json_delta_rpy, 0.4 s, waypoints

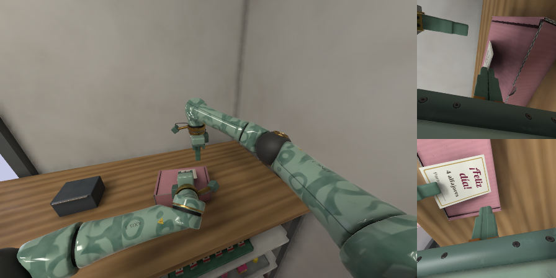R 644 -243 144, 2 -1 -100, 95 -30 2, 0. L 578 -164 109, 88 -29 -36, -34 12 -93, 0. Base. Camera 176 -43 484, 79 -42 -44, -47 -88 0

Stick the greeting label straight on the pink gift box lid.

{"right": {"position": {"x": 16.9, "y": 42.0, "z": -30.0}, "rotation": {"roll": 0.0, "pitch": -0.1, "yaw": 0.0}}, "left": {"position": {"x": -6.2, "y": 1.1, "z": -18.0}, "rotation": {"roll": 0.0, "pitch": 0.1, "yaw": 0.0}}, "base": {"forward": -0.2, "left": -0.4, "turn_left": 0.0}}
